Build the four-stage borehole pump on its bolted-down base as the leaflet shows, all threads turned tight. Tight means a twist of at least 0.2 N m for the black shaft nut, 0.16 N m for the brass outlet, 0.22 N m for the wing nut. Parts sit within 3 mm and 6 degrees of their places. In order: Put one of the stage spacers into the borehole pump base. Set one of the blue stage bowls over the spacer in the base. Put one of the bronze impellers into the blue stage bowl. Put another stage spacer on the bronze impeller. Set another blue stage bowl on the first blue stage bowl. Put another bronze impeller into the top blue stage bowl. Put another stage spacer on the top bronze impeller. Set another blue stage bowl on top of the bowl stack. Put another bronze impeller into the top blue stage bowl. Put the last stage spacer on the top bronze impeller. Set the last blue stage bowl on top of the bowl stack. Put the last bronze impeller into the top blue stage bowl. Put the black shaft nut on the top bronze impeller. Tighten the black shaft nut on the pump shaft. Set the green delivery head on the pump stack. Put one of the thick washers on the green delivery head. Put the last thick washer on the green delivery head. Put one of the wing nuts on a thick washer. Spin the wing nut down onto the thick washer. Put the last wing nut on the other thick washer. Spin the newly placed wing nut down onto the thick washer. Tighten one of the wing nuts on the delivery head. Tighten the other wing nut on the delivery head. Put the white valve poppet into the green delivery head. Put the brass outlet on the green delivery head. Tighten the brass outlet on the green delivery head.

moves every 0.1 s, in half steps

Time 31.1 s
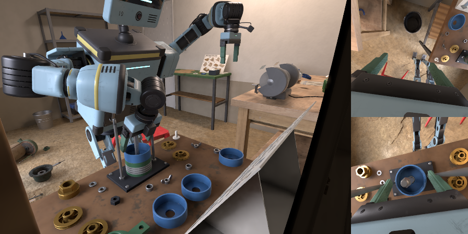C519 R463572401464587533567499575094e408511373 L562517496500600499432499427110e539469569

R500382500500500502460e492442507
R502378504500502502460e499446508
R513390509500504500467e507452512
R523416516e521460515
R540442527502504502500e539472517
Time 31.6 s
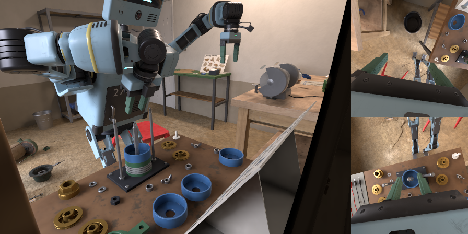C519 R464545402464587533568499574040e408498376 L562517496500600499432499427110e539469569

R557472538500506502500e560482522
R580498553500506500500e580492529
R592528562500508500500e591506534
R592554562500508500500
R584578554500510500500
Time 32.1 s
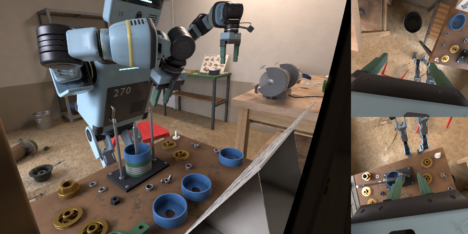C519 R486545416465587536572500569040e429498384 L562517496500600499432499427110e539469569

R569598545500510500500
R554616534500510498500e550558521
R540628523500510498500e537564515
R527626514500508498500e527564512
R515616509500506498500e517560509
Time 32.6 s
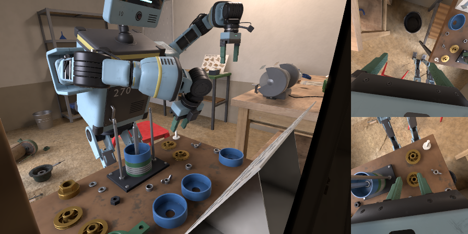C519 R499575425468586539578500563040e443513390 L562517496500600499432499427110e539469569

R506592504500504498500e510548505
R502562500
R500536500500502500500
R500512500
hold
